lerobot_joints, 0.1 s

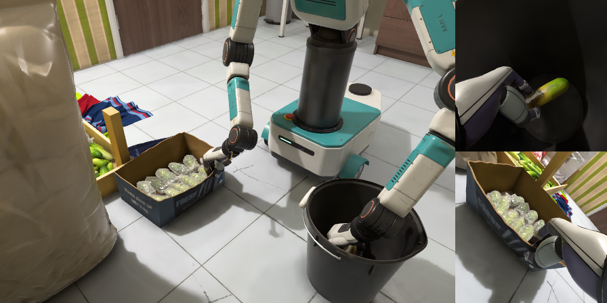R joints 32 11 -54 68 -17 -86 133, 424 -142 108, 0 0 -100, 25 -97 0, 7, tips 15 43 121, 21 63 123, 4 65 123, -12 64 120, -27 75 108. L joints 46 48 -74 59 103 -38 -100, 386 361 102, -10 26 -96, -3 96 26, 24, tips 14 -24 121, 20 -63 123, 4 -61 123, -12 -59 119, -28 -59 108. Torso joints 24. Camera 1021 514 883, -57 -56 -60, -70 71 0
{"right_j1.pos": 31.9, "right_j2.pos": 11.3, "right_j3.pos": -54.3, "right_j4.pos": 67.7, "right_j5.pos": -17.5, "right_j6.pos": -85.7, "right_j7.pos": 132.9, "right_grip.pos": 7, "right_thumb_x.pos": 15.3, "right_thumb_y.pos": 42.8, "right_thumb_z.pos": 121.1, "right_index_x.pos": 21.2, "right_index_y.pos": 63.4, "right_index_z.pos": 122.7, "right_middle_x.pos": 3.9, "right_middle_y.pos": 65.1, "right_middle_z.pos": 123.0, "right_ring_x.pos": -12.5, "right_ring_y.pos": 64.4, "right_ring_z.pos": 119.7, "right_little_x.pos": -27.2, "right_little_y.pos": 74.7, "right_little_z.pos": 107.6, "left_j1.pos": 46.3, "left_j2.pos": 48.3, "left_j3.pos": -73.8, "left_j4.pos": 58.8, "left_j5.pos": 103.1, "left_j6.pos": -38.1, "left_j7.pos": -100.2, "left_grip.pos": 25, "left_thumb_x.pos": 13.8, "left_thumb_y.pos": -23.7, "left_thumb_z.pos": 121.5, "left_index_x.pos": 19.7, "left_index_y.pos": -63.1, "left_index_z.pos": 122.7, "left_middle_x.pos": 4.3, "left_middle_y.pos": -61.3, "left_middle_z.pos": 122.7, "left_ring_x.pos": -12.0, "left_ring_y.pos": -58.6, "left_ring_z.pos": 118.9, "left_little_x.pos": -27.7, "left_little_y.pos": -59.0, "left_little_z.pos": 107.8, "t1.pos": 23.8}

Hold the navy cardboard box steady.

{"right_j1.pos": 31.9, "right_j2.pos": 11.4, "right_j3.pos": -54.3, "right_j4.pos": 68.0, "right_j5.pos": -17.5, "right_j6.pos": -85.9, "right_j7.pos": 132.9, "right_grip.pos": 0, "right_thumb_x.pos": 15.8, "right_thumb_y.pos": 43.9, "right_thumb_z.pos": 119.9, "right_index_x.pos": 21.0, "right_index_y.pos": 60.8, "right_index_z.pos": 122.1, "right_middle_x.pos": 4.0, "right_middle_y.pos": 62.9, "right_middle_z.pos": 122.3, "right_ring_x.pos": -12.4, "right_ring_y.pos": 63.4, "right_ring_z.pos": 119.5, "right_little_x.pos": -27.1, "right_little_y.pos": 75.0, "right_little_z.pos": 108.0, "left_j1.pos": 46.0, "left_j2.pos": 42.3, "left_j3.pos": -72.7, "left_j4.pos": 47.9, "left_j5.pos": 107.0, "left_j6.pos": -38.6, "left_j7.pos": -108.3, "left_grip.pos": 9, "left_thumb_x.pos": 18.5, "left_thumb_y.pos": -55.4, "left_thumb_z.pos": 108.7, "left_index_x.pos": 19.6, "left_index_y.pos": -45.0, "left_index_z.pos": 117.8, "left_middle_x.pos": 4.1, "left_middle_y.pos": -58.0, "left_middle_z.pos": 121.5, "left_ring_x.pos": -12.2, "left_ring_y.pos": -55.9, "left_ring_z.pos": 117.7, "left_little_x.pos": -27.7, "left_little_y.pos": -58.9, "left_little_z.pos": 107.9, "t1.pos": 23.1}
